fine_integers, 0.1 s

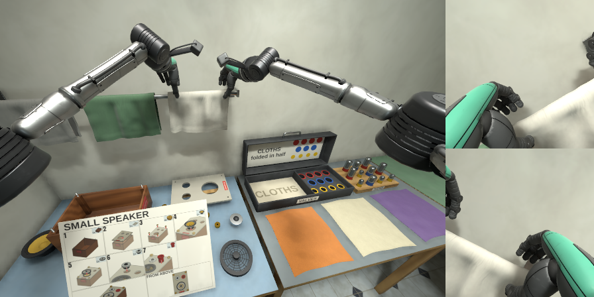R 726 -119 551, 51 28 -81, 84 5 54, 51, tips 15 14 124, 21 80 125, 4 80 125, -12 81 122, -28 83 109. L 720 53 560, 42 -7 -91, -91 -5 -41, 51, tips 15 -15 124, 21 -80 125, 4 -80 125, -12 -81 122, -27 -83 109. Base. Head -9 32. Camera 90 -14 693, 84 -13 -53, -16 -99 0
72601,-11881,55099,18502,21070,8457,5056,1466,1450,12439,2097,7992,12516,406,8019,12479,-1240,8115,12169,-2761,8271,10894,72047,5266,55986,-20528,19766,-5205,5051,1466,-1455,12441,2096,-7993,12516,407,-8018,12499,-1240,-8130,12162,-2734,-8308,10913,0,0,0,-1568,5509

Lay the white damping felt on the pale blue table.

73172,-11596,54113,18494,21062,8467,5188,1468,1320,12443,2093,8048,12517,409,8054,12484,-1244,8095,12167,-2767,8275,10892,72552,5165,54900,-20519,19762,-5214,5179,1468,-1326,12445,2092,-8050,12516,410,-8046,12482,-1243,-8109,12160,-2748,-8397,10926,-9,18,-1,-1568,5508
